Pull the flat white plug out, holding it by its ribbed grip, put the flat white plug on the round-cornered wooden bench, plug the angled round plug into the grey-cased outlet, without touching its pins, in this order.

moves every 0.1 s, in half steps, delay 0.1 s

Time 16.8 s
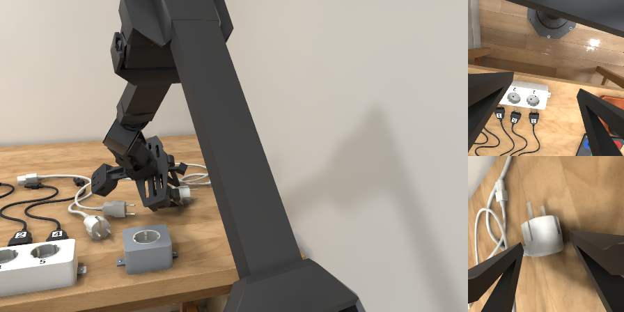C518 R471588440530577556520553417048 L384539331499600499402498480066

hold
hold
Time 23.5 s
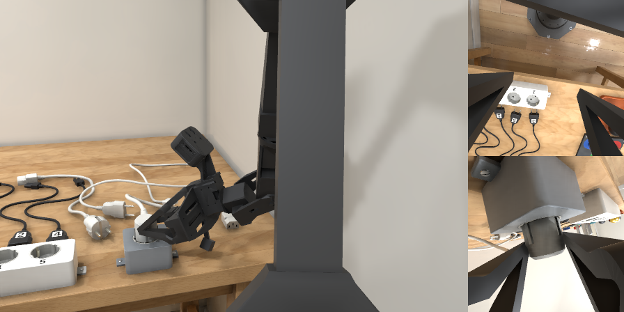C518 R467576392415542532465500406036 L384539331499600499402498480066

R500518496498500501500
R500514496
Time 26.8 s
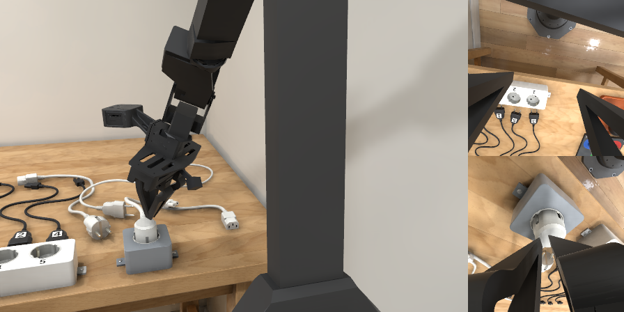C518 R466572392462592513465499406000 L384539331499600499402498480066

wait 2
R489488510504500500500
R479488512506498500500
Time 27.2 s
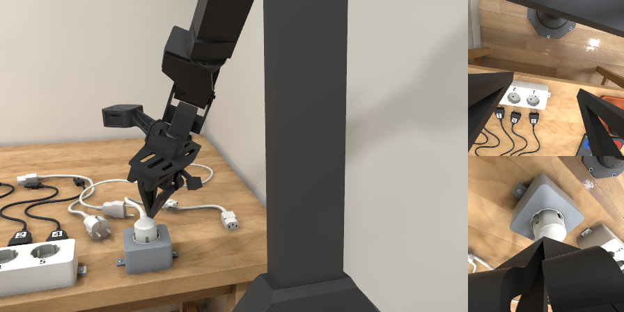C518 R466572392462592513465499406000 L384539331499600499402498480066

R474494510
R478506504504498499500
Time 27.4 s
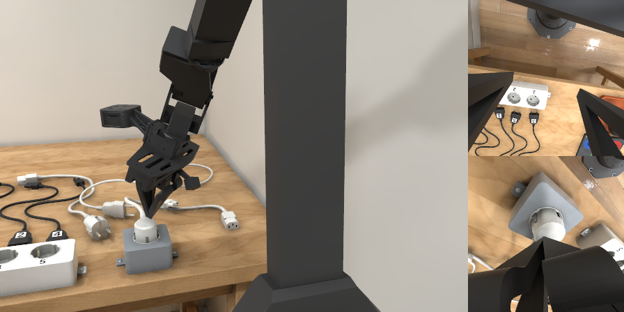C518 R465572392462592513465499406000 L384539331499600499402498480066

R489520498500498500500
R499532492497500499500
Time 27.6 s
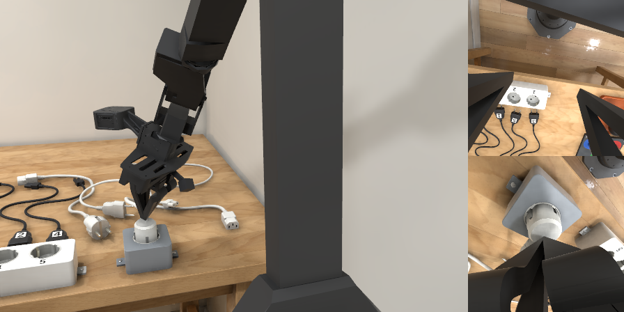C518 R463573391462592514466500406000 L384539331499600499402498480066

R503544484492500496500
R505558473488500496500
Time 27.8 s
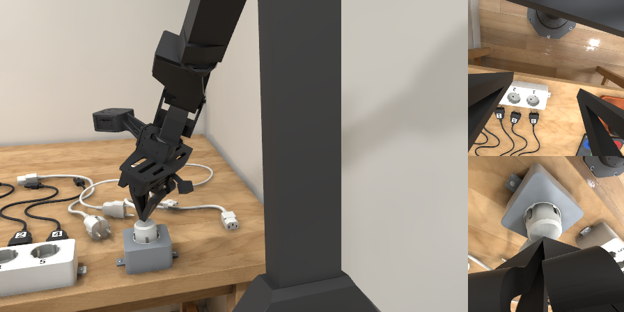C518 R463574392462591514466500406000 L384539331499600499402498480066

R506562466485498495500
R508570459483498494500
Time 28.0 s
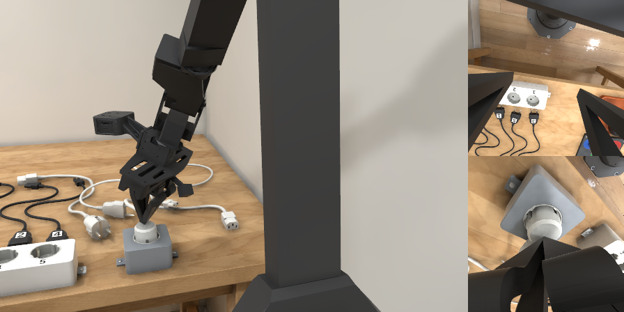C518 R463574392462591515465500406000 L384539331499600499402498480066

R509574456480496492500
R510574453478496491500
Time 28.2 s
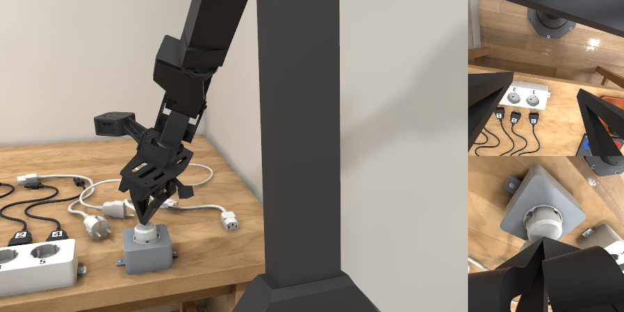C518 R463575392462591515465501406000 L384539331499600499402498480066

hold
hold
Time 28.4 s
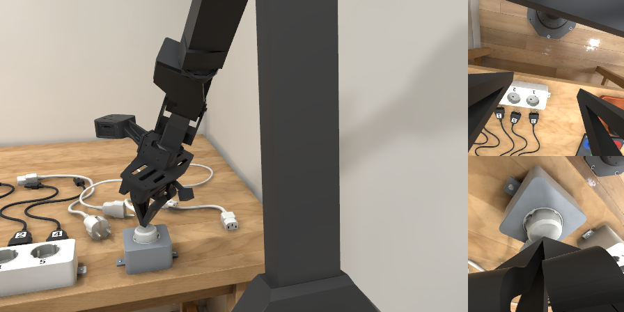C518 R463576392462591515465500406000 L384539331499600499402498480066

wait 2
R507540467487496494500
R502512482492498496500
R499484498499498498500
R495460510506498500500
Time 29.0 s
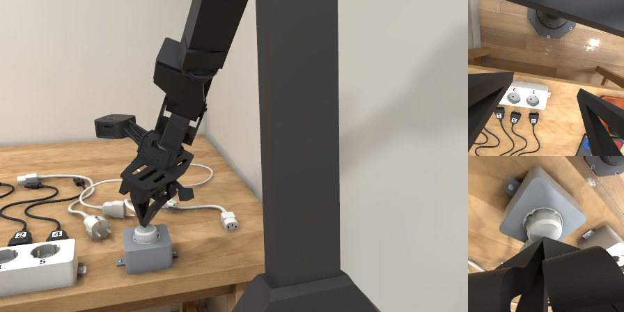C518 R463576392462591515465500406000 L384539331499600499402498480066

R493456515509498501500
R492456518
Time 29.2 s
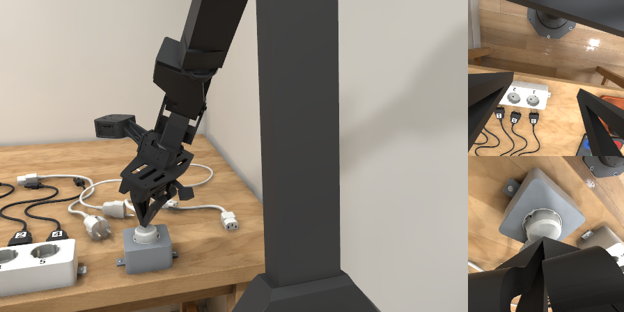C518 R463575391463592513465499406000 L384539331499600499402498480066

hold
hold
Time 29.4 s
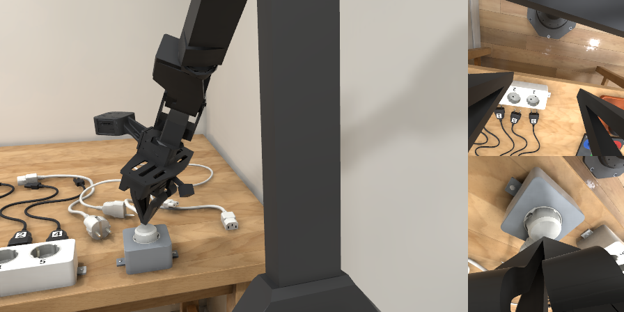C518 R463574392463592514465500406000 L384539331499600499402498480066

R506448511509500501540
R516426509509502501540
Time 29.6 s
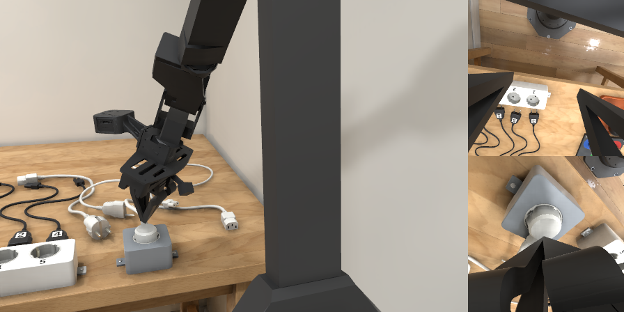C518 R463574392463592514465500406000 L384539331499600499402498480066

R524406506510502503540
R527402505508502504535
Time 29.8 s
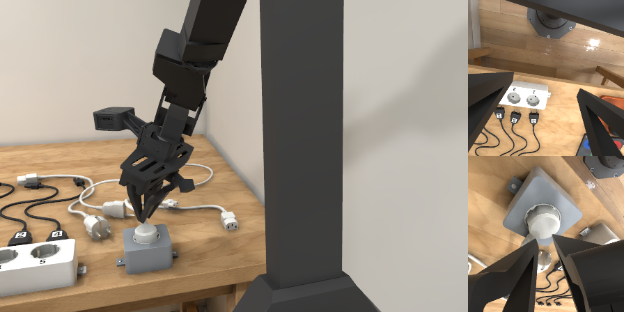C518 R464571391463592514465501406031 L384539331499600499402498480066

R523412504
R517426506
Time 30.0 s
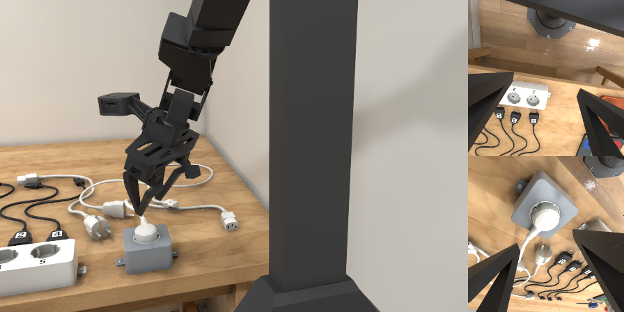C518 R466565391463592515465501406066 L384539331499600499402498480066

R509444507
hold
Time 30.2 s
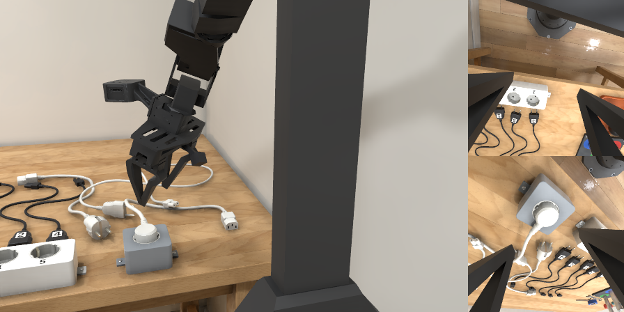C518 R468561390463592514465500406066 L384539331499600499402498480066

hold
hold
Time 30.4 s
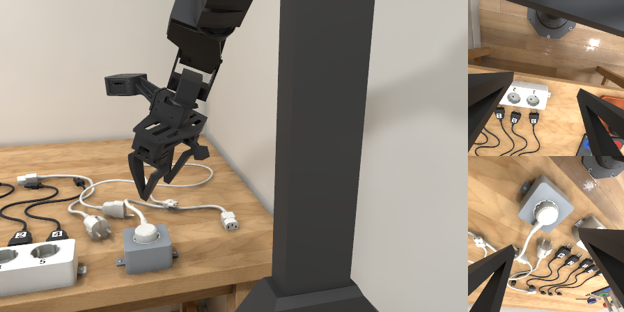C518 R469560390463592514465500406066 L384539331499600499402498480066

hold
hold
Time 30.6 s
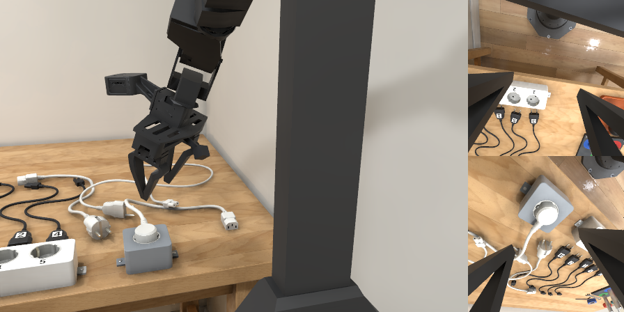C518 R469560390463592514465500406066 L384539331499600499402498480066

hold
hold
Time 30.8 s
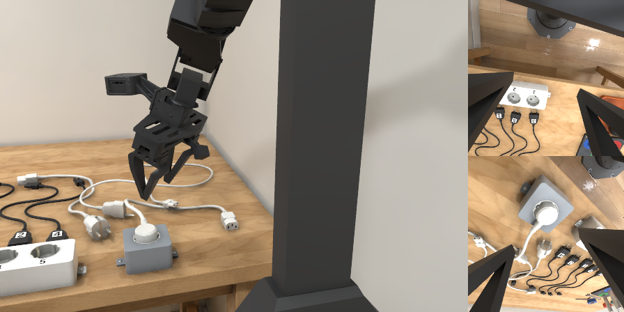C518 R469560390463592514465500406066 L384539331499600499402498480066

hold
hold
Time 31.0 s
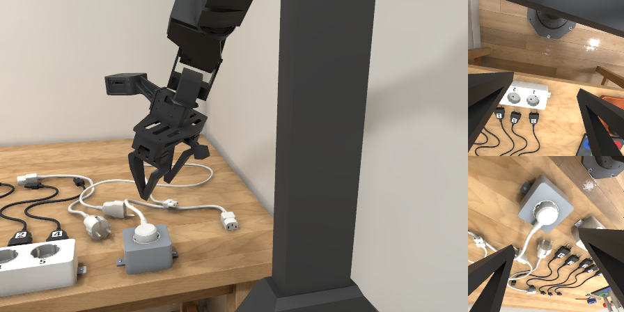C518 R469560390463592514465500406066 L384539331499600499402498480066

hold
hold
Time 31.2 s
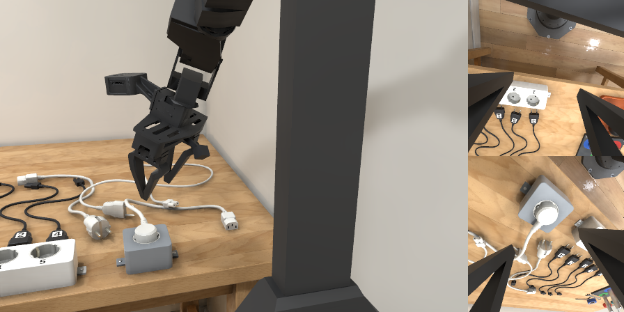C518 R469560390463592514465500406066 L384539331499600499402498480066

done
